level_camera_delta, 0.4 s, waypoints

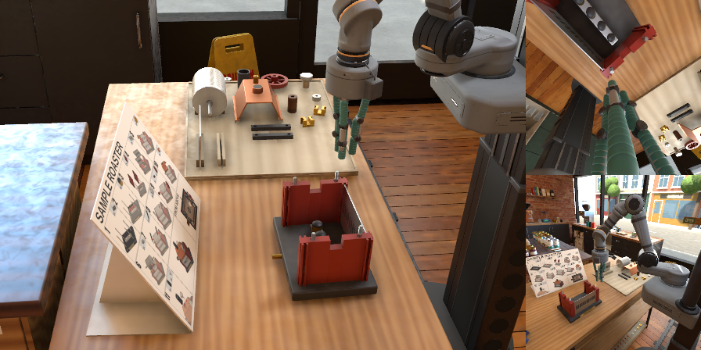R 185 680 1160, 1 100 0, -99 1 -14, 20. Base. Camera 877, 1 54 84, 100 -2 0

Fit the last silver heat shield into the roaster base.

R500500500 B500412500
